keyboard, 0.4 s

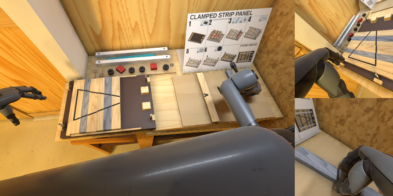R 485 633 366, 4 99 15, 99 -6 11, 42, tips 17 17 124, 26 76 125, 6 76 125, -15 76 121. L -442 487 201, 0 100 1, -44 1 -90, 96, tips 17 13 122, 29 -106 123, 6 -107 125, -18 -107 121. Base. Head -12 63. Camera 675, 0 89 45, 100 0 0

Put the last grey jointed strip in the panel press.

R> f12 x7 thumb 0 4 -1 index -1 -5 0 middle 0 -4 0 ring 0 -4 0
